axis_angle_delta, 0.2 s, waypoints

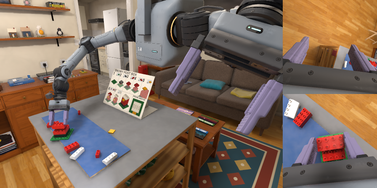R 534 -196 98, 26 53 -81, 90 -44 0, 62. L 325 531 451, 59 -3 -80, 38 -87 32, 94. Base. Camera 508 658 551, -46 -80 -38, -86 51 -2

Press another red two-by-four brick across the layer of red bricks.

right position: 0.0 0.1 -1.1; rotation: 0.05 0.00 1.00 0.5; gripper: 4.9
left position: 0.0 0.0 0.0
